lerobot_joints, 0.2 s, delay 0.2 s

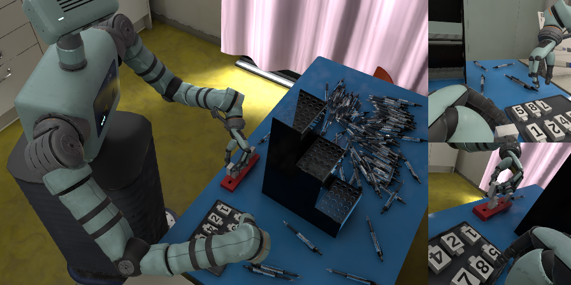R joints 40 32 -4 80 122 -129 1, 490 -230 74, -29 8 -95, 27 96 0, 15, tips 13 20 104, 13 59 105, 6 36 62. L joints 31 15 -21 103 82 -80 50, 453 -25 98, -35 -67 -65, -89 46 0, 9, tips 13 -28 104, 18 -49 105, 3 -50 105. Torso joints 242. Base. Camera 506 -769 1081, -9 64 -76, 99 13 -1
{"right_j1.pos": 40.3, "right_j2.pos": 32.5, "right_j3.pos": -4.1, "right_j4.pos": 79.8, "right_j5.pos": 122.3, "right_j6.pos": -128.9, "right_j7.pos": 0.7, "right_grip.pos": 19, "right_thumb_x.pos": 12.9, "right_thumb_y.pos": 20.0, "right_thumb_z.pos": 104.2, "right_index_x.pos": 12.5, "right_index_y.pos": 58.9, "right_index_z.pos": 105.1, "right_middle_x.pos": 5.5, "right_middle_y.pos": 36.3, "right_middle_z.pos": 62.3, "left_j1.pos": 31.4, "left_j2.pos": 15.4, "left_j3.pos": -21.0, "left_j4.pos": 102.6, "left_j5.pos": 81.8, "left_j6.pos": -80.5, "left_j7.pos": 50.4, "left_grip.pos": 11, "left_thumb_x.pos": 12.9, "left_thumb_y.pos": -27.8, "left_thumb_z.pos": 103.9, "left_index_x.pos": 17.9, "left_index_y.pos": -48.7, "left_index_z.pos": 105.4, "left_middle_x.pos": 3.4, "left_middle_y.pos": -49.9, "left_middle_z.pos": 105.0, "t1.pos": 242.3, "forward.pos": 0.0, "left.pos": 0.0, "turn_left.pos": 0.0}

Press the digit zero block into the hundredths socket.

{"right_j1.pos": 39.7, "right_j2.pos": 31.9, "right_j3.pos": -4.0, "right_j4.pos": 79.9, "right_j5.pos": 120.9, "right_j6.pos": -128.4, "right_j7.pos": -0.2, "right_grip.pos": 19, "right_thumb_x.pos": 13.0, "right_thumb_y.pos": 19.7, "right_thumb_z.pos": 104.2, "right_index_x.pos": 12.1, "right_index_y.pos": 58.3, "right_index_z.pos": 105.1, "right_middle_x.pos": 5.5, "right_middle_y.pos": 36.7, "right_middle_z.pos": 62.7, "left_j1.pos": 31.4, "left_j2.pos": 15.3, "left_j3.pos": -21.1, "left_j4.pos": 102.5, "left_j5.pos": 81.7, "left_j6.pos": -80.4, "left_j7.pos": 50.3, "left_grip.pos": 0, "left_thumb_x.pos": 15.6, "left_thumb_y.pos": -43.8, "left_thumb_z.pos": 98.0, "left_index_x.pos": 17.4, "left_index_y.pos": -37.2, "left_index_z.pos": 101.2, "left_middle_x.pos": 3.6, "left_middle_y.pos": -44.7, "left_middle_z.pos": 102.7, "t1.pos": 242.3, "forward.pos": 0.0, "left.pos": -0.1, "turn_left.pos": 0.0}
